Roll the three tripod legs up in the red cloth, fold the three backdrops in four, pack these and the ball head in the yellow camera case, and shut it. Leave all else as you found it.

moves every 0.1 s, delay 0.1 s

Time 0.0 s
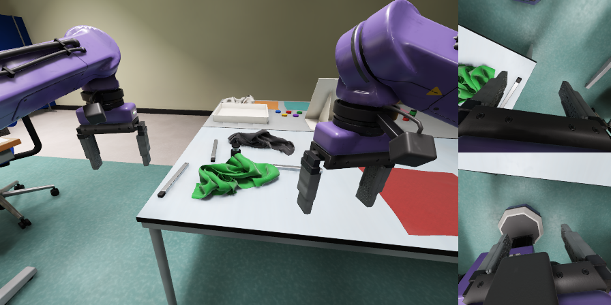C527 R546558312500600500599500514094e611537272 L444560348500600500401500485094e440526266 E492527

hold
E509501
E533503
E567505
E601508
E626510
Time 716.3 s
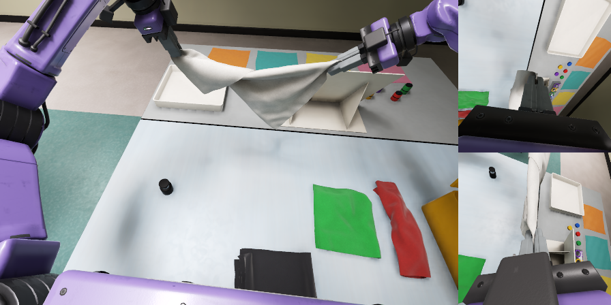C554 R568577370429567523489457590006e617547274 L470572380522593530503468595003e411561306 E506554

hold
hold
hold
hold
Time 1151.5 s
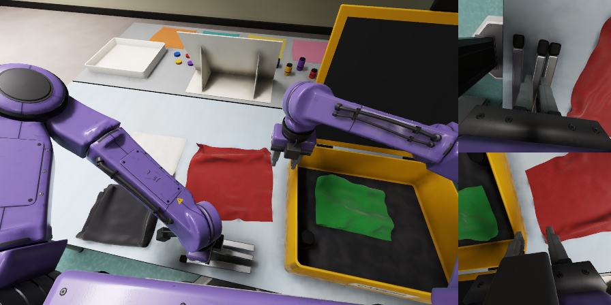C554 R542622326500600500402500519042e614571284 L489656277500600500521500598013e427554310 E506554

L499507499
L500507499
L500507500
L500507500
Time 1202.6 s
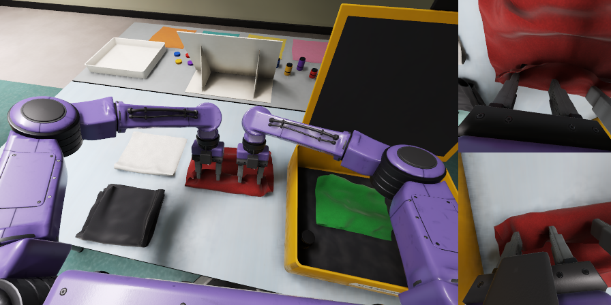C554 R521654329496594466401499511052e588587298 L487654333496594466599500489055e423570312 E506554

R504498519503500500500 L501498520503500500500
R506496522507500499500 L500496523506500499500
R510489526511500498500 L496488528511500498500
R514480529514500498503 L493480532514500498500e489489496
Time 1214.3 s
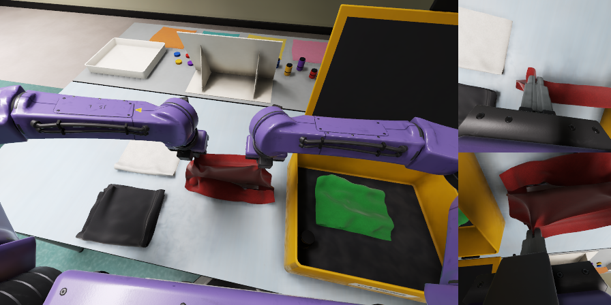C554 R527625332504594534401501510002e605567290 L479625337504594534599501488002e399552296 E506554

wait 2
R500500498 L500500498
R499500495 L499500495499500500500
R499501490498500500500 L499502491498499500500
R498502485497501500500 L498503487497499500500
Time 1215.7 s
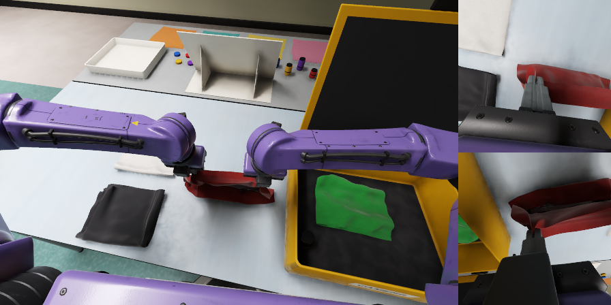C554 R525629318503597525401500512002e606567290 L478629325503597525599500488002e398551294 E506554

R498513482495500501500 L498514481495500500500
R498514482495500501500 L498515482495500501500e500508503
R498516482496500501500 L498517483495500501500
R498518483496500501500 L498517483495500501500
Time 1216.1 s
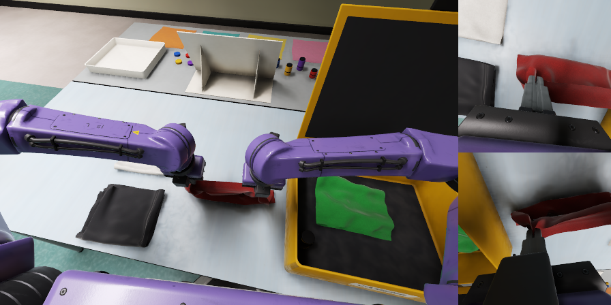C554 R525634312503598520401500511002e606568291 L477634319502598520599500488002e397553295 E506554

R499519485496500501500e501513500 L498519484495500500500
R499518486496500501500e499514501 L499519485496500500500
R499519487 L499519486
R499519488498500500500 L499519487
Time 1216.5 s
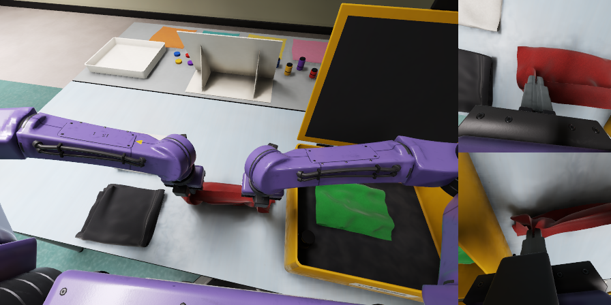C554 R524640307502599515401500512002e606572291 L477640314502599515599500488002e398556296 E506554

R499520489 L498520488
R498520490500500500500 L499521489
R499520492501500500500 L499521491501500500500e501513504
R499521493 L499521493
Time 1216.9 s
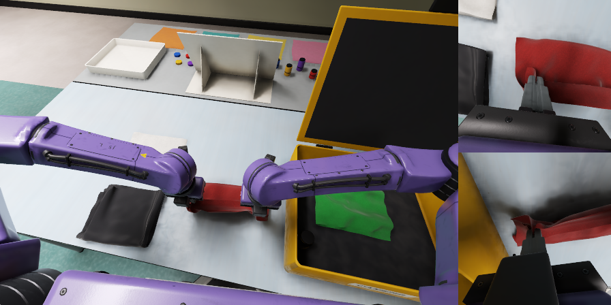C554 R524647304502599514401500511002e605576291 L476647310502599514599500488002e398559298 E506554

R500521497503500500500 L500521497503500500500
R500521499505500500500e497515500 L500521499505500499500
R500520501507500499500e497513501 L500521501506500499500
R500518501507500500500e496513500 L500518501507500499500
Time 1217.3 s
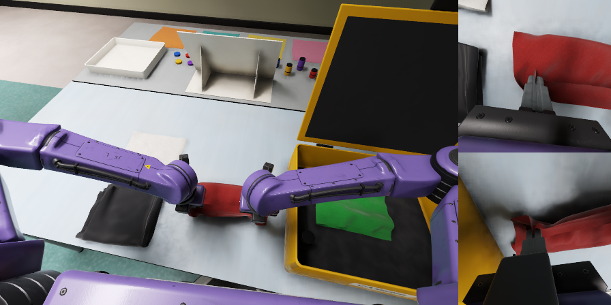C554 R524653303502598518401500512002e604579291 L476653309502598518599500488002e400562299 E506554

R500514501505500500500e497509500 L500514501505500499500
R500509501504500500500e497507500 L500509501504500499500
R501505500 L501505500
hold
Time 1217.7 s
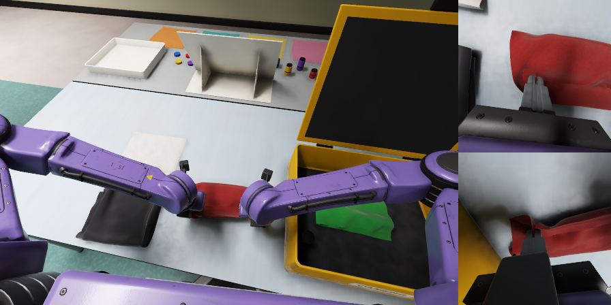C554 R524658303503597524401500512002e603583292 L476658309503597524599500488002e400565301 E506554

R500501500
L500500500
hold
hold
R501500500500500500510 L498500500500500500510
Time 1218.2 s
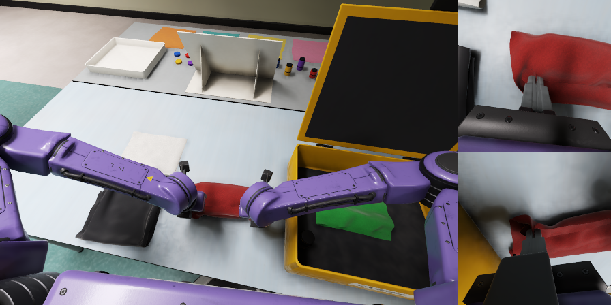C554 R524658303503597524401500511002e603583292 L476658309503597524599500488002e400566301 E506554

R503499499500500500519 L497499500500500500519
R504499499 L496499501
R504498499500500500509 L496499501500500500509
R504499499 L496499501
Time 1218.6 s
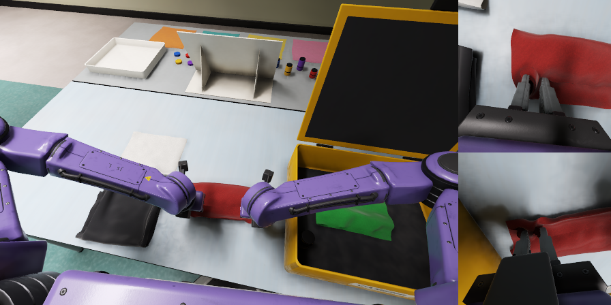C554 R524658303503597524401500511030e604583291 L475658309503597524599500488030e400566300 E506554

R504499500 L496499500
hold
hold
hold
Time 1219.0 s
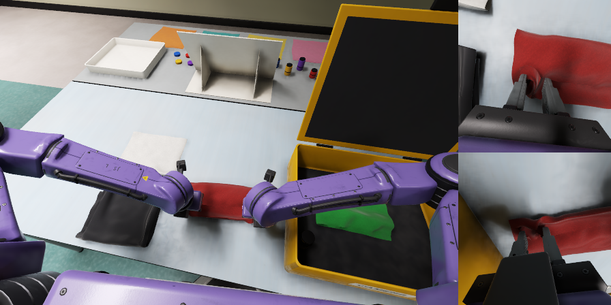C554 R526658303503597524401500511030e605583290 L474658310503597524599500488030e398565299 E506554

hold
R500500500499500500505 L501500501499500500505
R499499501497501500522 L503499502497500501522
R496499503493501501500 L506499503494500501500
R493500505490501501510 L509500503491500502532
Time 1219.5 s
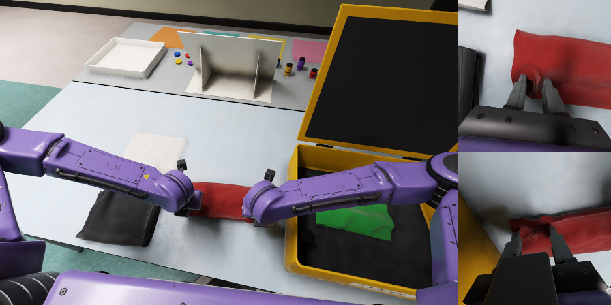C554 R526658303503597523401500512052e605583291 L475658310503597522599500488030e399565299 E506554

R490505505488500502500 L511505502488499502500
R489509504487500501500 L512509500487500501500
R491509500490500501500e493509503 L509509497490500501500
R494506496494500501500 L505506495494500500500
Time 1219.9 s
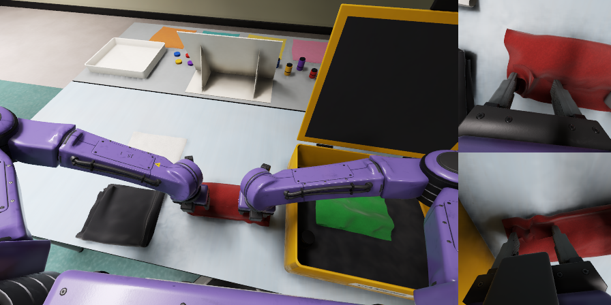C554 R522659305502600510401501512062e603583292 L478659310501600510599500489062e403564302 E506554

R497502491497500501500 L501502491497500500500
R499501487 L499500487498500500500
R499500484498500500500 L498500484498500500500e496503498
R499500483 L497500483
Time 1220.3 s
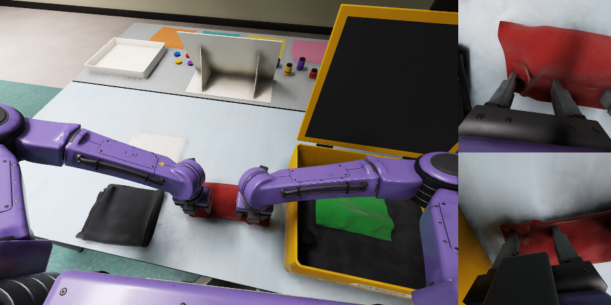C554 R521660302501600506401500512062e602585292 L479660308501600506599500489062e405565304 E506554

R498500483498500500500 L498500482498500500500
R498500483 L498500483
R498500483498500500500e499503500 L498500482498500501500
R498500483 L498500483498500501500
